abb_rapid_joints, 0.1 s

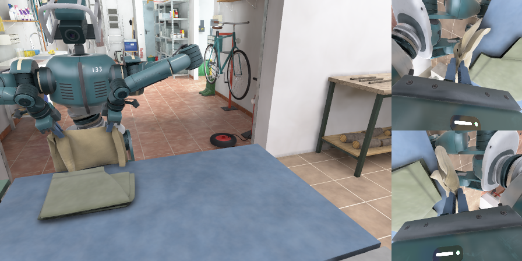R joints 95 52 -95 138 -63 73 -4, 211 -104 980, -41 28 -87, -90 1 43, 7. L joints 117 41 -117 137 -53 56 -11, 209 78 980, -41 -28 -87, 91 -1 -42, 7. Torso joints 385. Base. Camera 1261 97 1383, -87 30 -39, 33 95 1
T_ROB_R: MoveAbsJ [94.5,51.9,-94.7,138.4,-62.6,72.6,-4.4], vmax, fine, tool0;
T_ROB_R: g_MoveTo 6.9;
T_ROB_L: MoveAbsJ [116.7,40.8,-117.1,137.1,-52.9,55.7,-10.6], vmax, fine, tool0;
T_ROB_L: g_MoveTo 7.3;
Set_torso [384.9];
Set_base [0.0,0.0,0.0];

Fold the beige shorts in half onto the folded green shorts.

T_ROB_R: MoveAbsJ [94.4,51.1,-95.2,134.7,-62.2,73.5,-7.2], vmax, fine, tool0;
T_ROB_R: g_MoveTo 6.1;
T_ROB_L: MoveAbsJ [115.6,40.3,-117.0,133.4,-52.2,57.9,-13.2], vmax, fine, tool0;
T_ROB_L: g_MoveTo 5.7;
Set_torso [386.3];
Set_base [0.0,0.1,0.0];
